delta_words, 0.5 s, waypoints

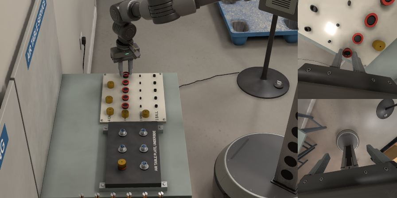R 426 851 1985, 0 100 0, 60 0 80, 110. L -90 1201 1666, 0 100 0, -93 0 -36, 28. Camera 2088, 0 63 78, 100 -1 0

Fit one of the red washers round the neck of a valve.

R right 0 tipaway 0 L right 11 up 44 near 60 close 3
